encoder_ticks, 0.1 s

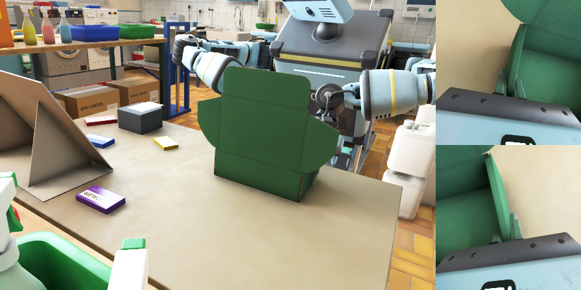R joints 132 32 -105 113 64 -73 86, 556 -116 22, 43 1 -90, 1 -100 0, 9. L joints 136 31 -108 114 63 -73 91, 561 114 35, 48 1 -88, 3 -100 0, 9. Torso joints 259. Base. Camera 1285 275 415, -79 -47 -39, -53 85 5
3552,2417,849,3333,2774,1212,3028,9,3592,2402,818,3340,2764,1216,3078,9,259,0,0,2048

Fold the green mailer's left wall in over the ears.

3541,2416,839,3338,2736,1222,3048,8,3583,2392,801,3328,2756,1234,3085,6,260,0,0,2048
